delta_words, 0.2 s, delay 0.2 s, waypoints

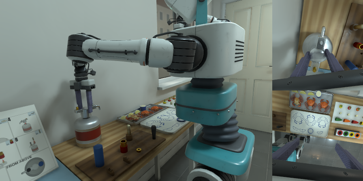R 313 -41 1110, 0 100 0, 66 0 75, 128. L -290 255 812, 0 100 0, 93 0 -37, 53. Base. Camera 441, -1 20 98, 100 6 0

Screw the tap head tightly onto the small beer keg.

R right 0 L down 2 cw 49 close 10 B500500500
